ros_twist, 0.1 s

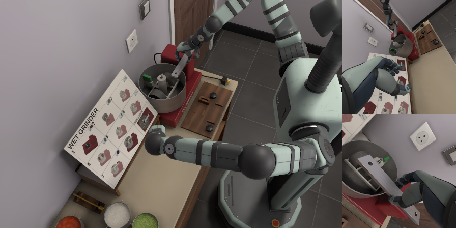R 512 -330 1079, -3 2 -100, 94 -35 -4, 27, tips 12 19 104, 20 58 105, 6 58 105, -8 36 48. L 564 150 1146, 1 0 -100, -17 98 0, 45, tips 12 -11 104, 18 -68 106, 3 -68 105, -10 -69 102. Base. Camera 450 640 2085, 8 -55 -83, -100 -9 -4

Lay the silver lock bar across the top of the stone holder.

right_twist: {linear: {x: 0.163, y: -0.059, z: -0.024}, angular: {x: -0.02, y: -0.04, z: 0.00}}
right_gripper: {position: 0.012}
right_thumb: {thumb_x: 0.000, thumb_y: 0.000, thumb_z: 0.000}
right_index: {index_x: 0.000, index_y: 0.000, index_z: 0.000}
right_middle: {middle_x: 0.000, middle_y: 0.000, middle_z: 0.000}
right_ring: {ring_x: 0.000, ring_y: 0.000, ring_z: 0.000}
left_twist: {linear: {x: 0.003, y: 0.000, z: -0.002}, angular: {x: 0.00, y: 0.00, z: 0.00}}
left_gripper: {position: 0.045}
left_thumb: {thumb_x: 0.000, thumb_y: 0.000, thumb_z: 0.000}
left_index: {index_x: 0.000, index_y: 0.000, index_z: 0.000}
left_middle: {middle_x: 0.000, middle_y: 0.000, middle_z: 0.000}
left_ring: {ring_x: 0.000, ring_y: 0.000, ring_z: 0.000}
cmd_vel: {linear: {x: 0.000, y: 0.000}, angular: {z: 0.00}}
